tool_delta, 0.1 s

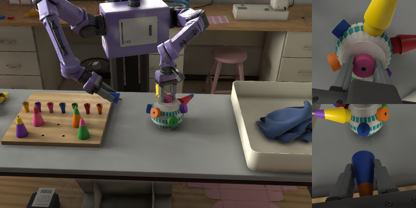R -189 822 1374, 79 61 -6, -4 -5 -100, 39. L 50 808 1338, 0 100 -1, 92 0 38, 40. Base. Camera 940, 0 53 85, 100 0 0

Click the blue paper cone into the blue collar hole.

R498486541496516518497 L500500505500500500492 B500500500
